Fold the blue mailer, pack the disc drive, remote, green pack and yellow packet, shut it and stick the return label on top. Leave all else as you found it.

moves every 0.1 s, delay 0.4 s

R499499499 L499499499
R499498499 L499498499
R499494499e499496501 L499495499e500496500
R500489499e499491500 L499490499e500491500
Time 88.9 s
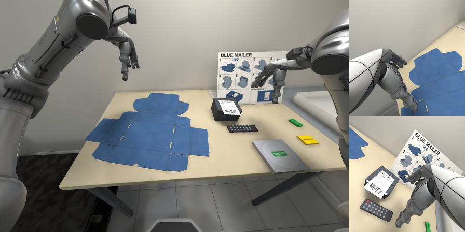C541 R587557354500600500500500600104t509490633i525612635m507613635r489613631e634571292 L457539365500600500500500400104t509510633i525388635m507387635r489387631e388542321 E500541

R500484498e500486500 L499484498e500487500
R499481498e500482501 L500480498e501483501
R499476499e499479503 L500477499e502480501
R499475499e499478503 L499476499e502479501
R499479499e499482501 L499480499e501482500
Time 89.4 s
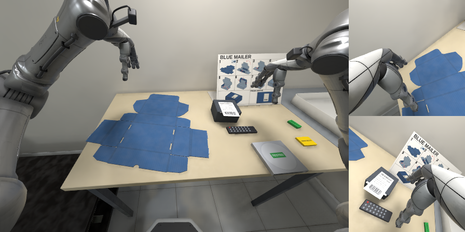C541 R587557354500600500500500600104t509490633i525612635m507613635r489613631e634572292 L457540365500600500500500400104t509510633i525388635m507387635r489387631e388543321 E500541

R499480499e499482501 L499480499e500482500
R499480499e499482501 L499481498e500482500
R499480499e499481501 L499480498e500482500
R499479499e499481501 L499479499e501481501
R500478499e499479501 L499478499e501480501
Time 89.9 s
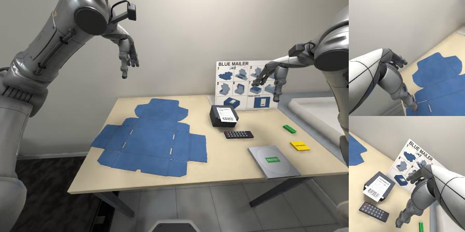C541 R587555354500600500500500600104t509490633i525612635m507613635r489613631e634571293 L457538366500600500500500400104t509510633i525388635m507387635r489387631e388542321 E500541

R500477498e500479501 L499478499e501480501
R499480498e499482501 L499480498e501482500
R499481499e499483501 L500482498e500483500
R499481499e499482500 L500481499e500483500
R499479499e499481500 L499479499e501481501
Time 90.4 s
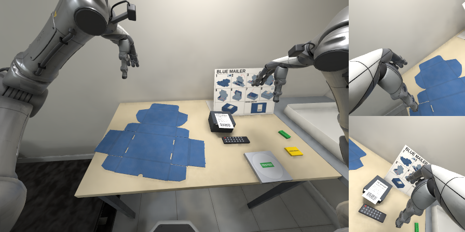C541 R587555354500600500500500600104t509490633i525612635m507613635r489613631e634571293 L457538365500600500500500400104t509510633i525388635m507387635r489387631e388542321 E500541

R499476499e499478501 L499476499e501479501
R499476498e499478501 L499477498e500479500
R499476498e499478501 L499477498e500479500
R499477499e499478501 L499477499e500479500
R499477499e499478501 L499477499e501479500
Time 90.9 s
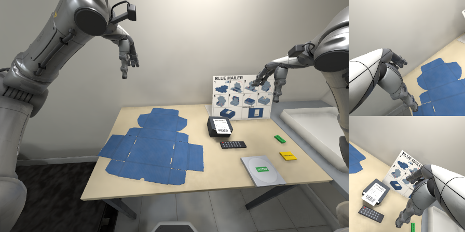C541 R587555354500600500500500600104t509490633i525612635m507613635r489613631e634571292 L457538365500600500500500400104t509510633i525388635m507387635r489387631e388542321 E500541

R499478499e499480501 L499478499e500480500
R499478499e499479501 L499478498e500480500
R499477498e499479501 L499478498e501479500
R500479498e499480500 L499479498e500481500
R499483499e500483499 L499483499e499483500
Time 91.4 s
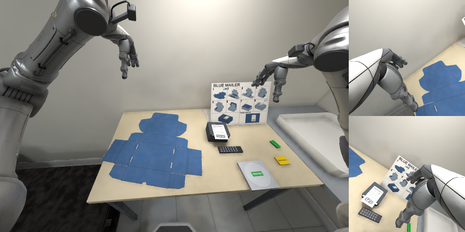C541 R586555354500600500500500600104t509490633i525612635m507613635r489613631e634570292 L457538365500600500500500400104t509510633i525388635m507387635r489387631e388541321 E500541

R499488499e499488499 L499488499e500488500
R499493499 L499494499e500494500
Le502499501
hold
hold
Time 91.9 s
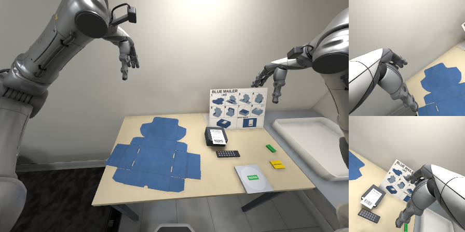C541 R586556354500600500500500600104t509490633i525612635m507613635r489613631e634570292 L457539365500600500500500400104t509510633i525388635m507387635r489387631e388541321 E500541

hold
L499498498
B499503498
B497513493
R498498498 B493526486
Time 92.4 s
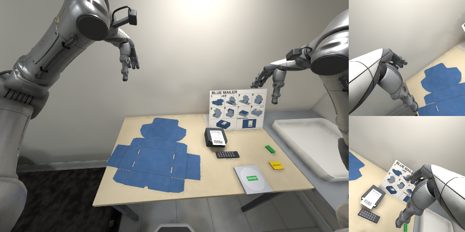C541 R586557354500600500500500600104t509490633i525612635m507613635r489613631e633571292 L457540365500600500500500400104t509510633i525388635m507387635r489387631e388542321 E500541

B490539479
B488549474
B487555471
B486556471
B487551473
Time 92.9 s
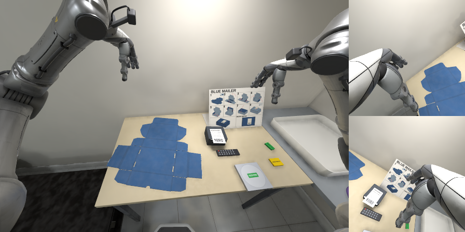C541 R586557353500600499500501600104t509490633i525612635m507613635r489613631e631571291 L456540365499600500500500400104t509510633i525388635m507387635r489387631e385542320 E500541

B489542477
B493530484
B496516491
hold
hold
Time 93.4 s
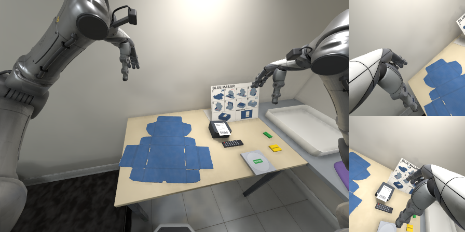C541 R587556354501600500500500600104t509490633i525612635m507613635r489613631e636571294 L457540366500600500500500400104t509510633i525388635m507387635r489387631e390542321 E500541

hold
hold
hold
hold
hold
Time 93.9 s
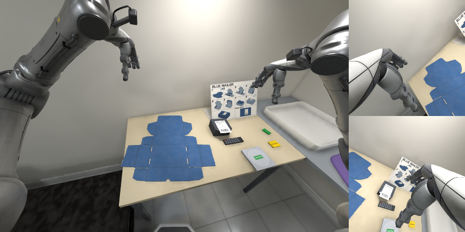C541 R587557354500600500500500600104t509490633i525612635m507613635r489613631e633571292 L457540365500600500500500400104t509510633i525388635m507387635r489387631e387542321 E500541

hold
hold
hold
E501505
E502513
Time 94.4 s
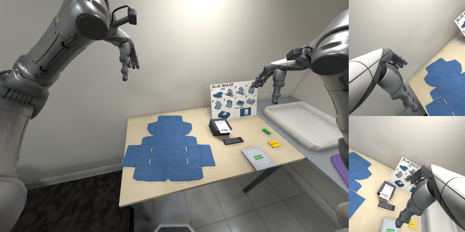C541 R587557354500600500500500600104t509490633i525612635m507613635r489613631e634571292 L457540365500600500500500400104t509510633i525388635m507387635r489387631e388542321 E500541

E502518
hold
hold
hold
hold
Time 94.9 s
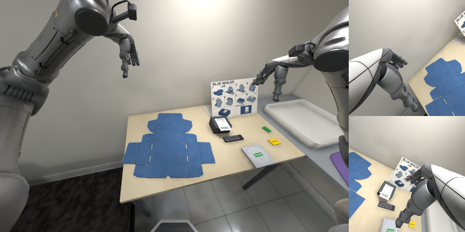C543 R587556354500600500500500600104t509490633i525612635m507613635r489613631e634571292 L457539366500600500500500400104t509510633i525388635m507387635r489387631e388541322 E500543

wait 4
Li498500500m499510500r500504501
Li495500500m498537491r499525499
Li493500500m499558467r499561478
Li494500500m501550450r500563450
Lm501526461r502538445
Lr502510464
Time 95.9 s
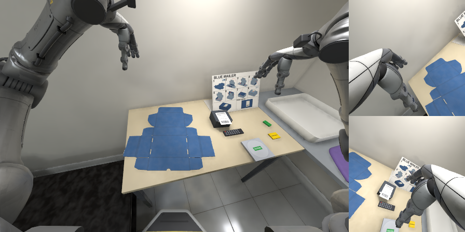C545 R587555354500600500501500600104t509490633i525612635m507613635r489613631e634570292 L458538366500600500499500400104t509510633i524388635m506390635r489388631e388541322 E500545

Lm501502493r501499488
Lm501500495r500500496
Lm500500496r500500498
Rm500499500 Lm500500498
Ri498500500m499487501r500493501
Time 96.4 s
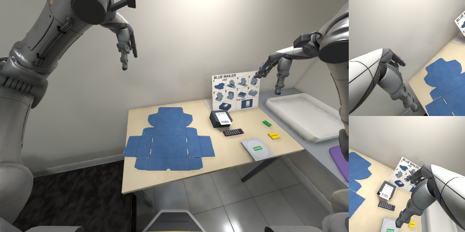C545 R587555354500600500501500600104t509490633i525612635m507613635r489613631e634570292 L458538366500600500499500400074t509510633i517388634m506453586r489457576e388541322 E500545

Ri495500500m498454486r499465497
Ri493500499m499443464r500435471
Ri494500499m501454451r500443448
Rm502480464r503471447
Rm501494484r501494473
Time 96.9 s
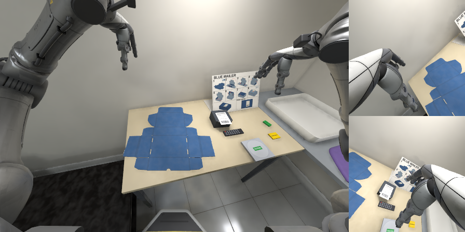C545 R587555354500600500501500600104t509490633i525612635m507612635r489613631e634570292 L458538366500600500499500400074t509510633i517388634m507453580r489457572e388541322 E500545

Rm501498493r501499492
Rm500500495r500500496
Rm500500496r500500496
hold
hold
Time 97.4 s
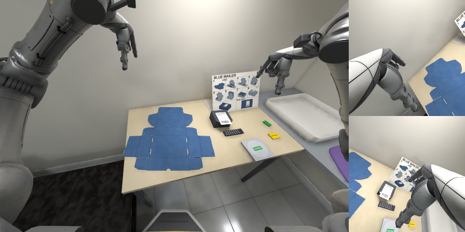C545 R587555354500600500501500600074t509490633i517612634m507547585r489544576e634570292 L458538366500600500499500400074t509510633i517388634m507453580r489457572e388541322 E500545

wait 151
L499500499500501500500
L499504500498503501500
L498511502496506502500
L497518505495511502500e500518501
L496524507493516503500e501522502
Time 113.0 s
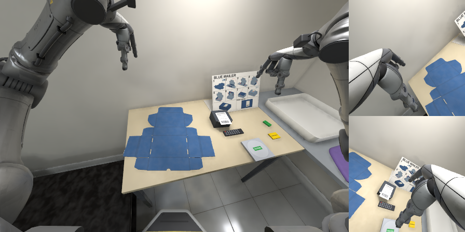C545 R587555354500600500501500600074t509490633i517612634m507547580r489543572e634570292 L458538366500600500499500400074t509510633i517388634m507453580r489457572e388541322 E500545

L495531508491520503500e500525500
L494537509490523502500e500530499
L492542510491526501500e501534498
L491547510492528499500e500539495
L491553509493530497500e500541493
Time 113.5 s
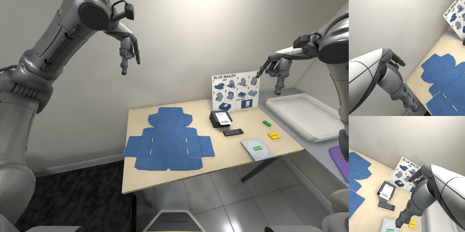C545 R587556354500600500501500600074t509490633i517612634m507547580r489543572e634570292 L457546369495600492483491402074t509510633i517388634m507453580r489457572e388547323 E500545

L490556509495531495500e500543490
L490558509497531492500e501543488
L489560507499530490500e501542486
L489561505502527489500e501540484
L490560503504525488500e501538483
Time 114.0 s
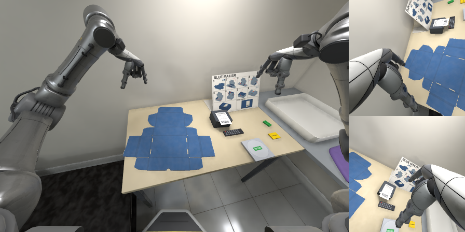C545 R587555354500600500501500600074t509490633i517612634m507547580r489543572e634570292 L453568374487597480443476421074t509510633i517388634m507453580r489457572e388566320 E500545

L491558501506522487500e502536482
L491555500507518488500e503533482
L492549498508515489500
L493543497508512490500
L494535497507509492500
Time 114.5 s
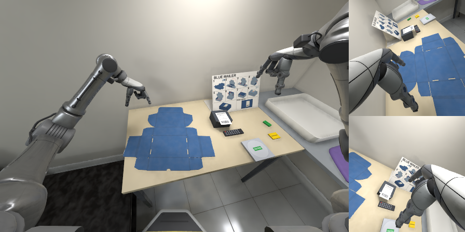C545 R587555354500600500501500600074t509490633i517612634m507547580r489543572e634570291 L448604378495599485405491469074t509510633i517388634m507453580r489457572e388588312 E500545

L495527497505506494500
L497519497504504496500
L498510498503502497500
hold
hold
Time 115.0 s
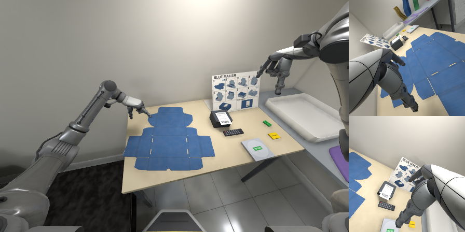C545 R587555354500600500501500600074t509490633i517612634m507547580r489543572e634570292 L445628379512599496401512495074t509510633i517388634m507453580r489457572e388603302 E500545

hold
hold
hold
L499498498
L499498497
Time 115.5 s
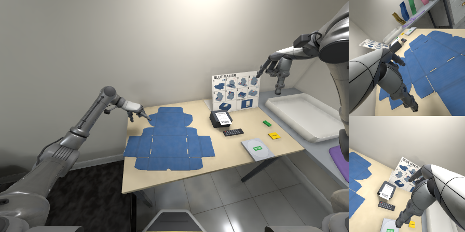C545 R587555354500600500501500600074t509490633i517612634m507547580r489543572e634570292 L444635378518598500402518501074t509510633i517388634m507453580r489457572e388606300 E500545

hold
L500499499
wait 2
R499500499
R497503501499497500500
R494510505497492499500
R490520510495485499500
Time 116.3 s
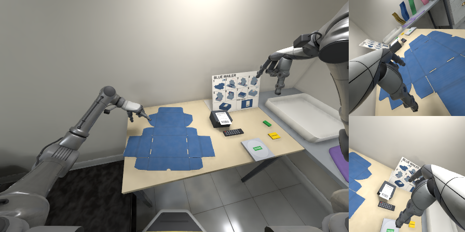C545 R587555354500600500501500600074t509490633i517612634m507547580r489543572e634570292 L444635378518598500402518501074t509510633i517388634m507453580r489457572e388606299 E500545

R484529515493479499500
R479537519492473500500
R475545521493468501500
R470552521495465503500
R465557521497463505500
